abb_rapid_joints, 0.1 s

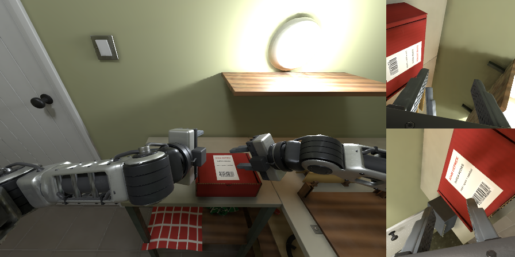R joints 63 72 -74 132 53 -43 -58, 440 -166 963, 60 47 -64, -51 -40 -76, 44. L joints 65 23 -75 132 14 -86 -11, 426 -38 1035, 80 -42 -43, 47 -2 88, 60. Torso joints 404. Base. Camera 128 -5 1295, 83 -5 -56, -6 -100 0
T_ROB_R: MoveAbsJ [62.5,72.3,-73.8,132.2,53.2,-42.7,-58.2], vmax, fine, tool0;
T_ROB_R: g_MoveTo 44.2;
T_ROB_L: MoveAbsJ [64.6,23.2,-75.5,132.2,13.6,-85.7,-10.9], vmax, fine, tool0;
T_ROB_L: g_MoveTo 59.7;
Set_torso [403.9];
Set_base [0.0,0.0,0.0];

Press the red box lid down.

T_ROB_R: MoveAbsJ [67.3,79.6,-71.3,132.4,68.4,-42.2,-68.9], vmax, fine, tool0;
Set_base [0.1,0.0,0.0];
